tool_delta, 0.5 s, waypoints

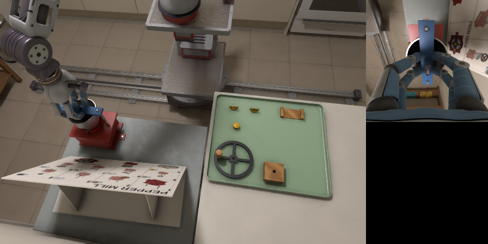R -373 642 398, 0 100 -2, -16 -2 -99, 19, tips 18 -17 146, 18 18 146, -18 17 146, -18 -18 146. Base. Camera 832, -6 88 46, 100 7 0

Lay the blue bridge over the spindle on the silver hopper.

R500500504500500500485t500516493i500476489m500476489r500523490 B500500500
